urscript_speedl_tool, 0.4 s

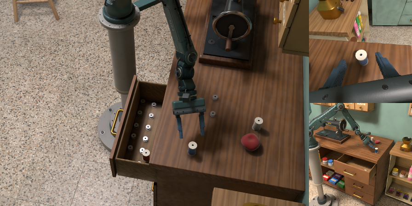R 132 1228 762, 12 63 -77, -99 0 -15, 66. Camera 2087, 0 81 59, 100 0 0

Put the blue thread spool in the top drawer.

speedl(in_tool([-0.021, -0.001, 0.064, 0.00, 0.00, 0.00]), a=5)
rq_move(102)
